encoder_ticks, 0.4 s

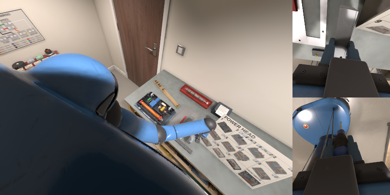R joints 4 -42 108 0 -66 1, 140 -220 797, 0 0 -100, -9 -100 0, 30. L joints -34 24 68 0 -91 33, 492 -63 907, 0 0 -100, -2 -100 0, 30. Torso joints 813. Base. Head 44 56. Camera 82 49 1728, 40 39 -83, 70 -72 0
2092,1568,3278,2049,1300,2060,30,1660,2316,2819,2047,1009,2420,30,813,0,0,2048,2549,2684

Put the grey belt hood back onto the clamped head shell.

2087,1568,3278,2049,1299,2066,0,1707,2274,2996,2048,876,2373,0,813,0,0,2048,2549,2683
